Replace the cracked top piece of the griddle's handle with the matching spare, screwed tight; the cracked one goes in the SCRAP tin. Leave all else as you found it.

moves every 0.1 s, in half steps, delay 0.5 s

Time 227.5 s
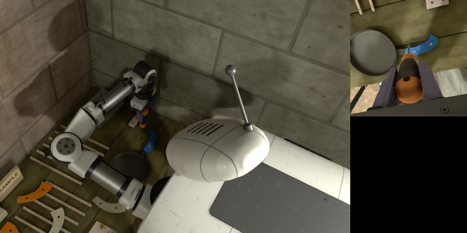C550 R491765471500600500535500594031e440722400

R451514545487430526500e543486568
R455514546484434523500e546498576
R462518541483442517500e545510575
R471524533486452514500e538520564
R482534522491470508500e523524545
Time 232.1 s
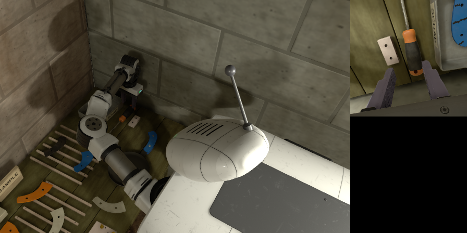C550 R477791512500600501414499550042e454732425

hold
hold
hold
hold
hold
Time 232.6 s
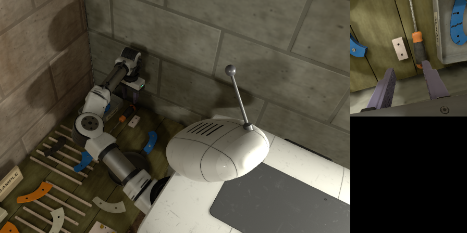C550 R478779507500600500414499550042e453724421

hold
hold
hold
hold
hold
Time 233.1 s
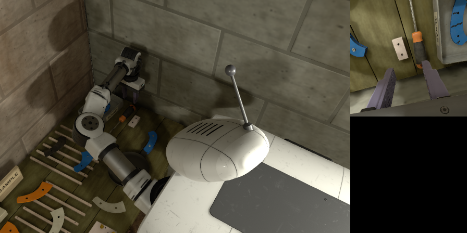C550 R478780507500600500414500550042e453724421

hold
hold
hold
hold
hold
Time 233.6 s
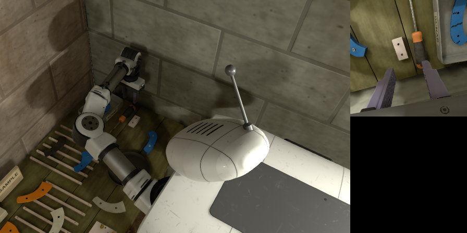C550 R478780507500600500414500550042e453724421

done
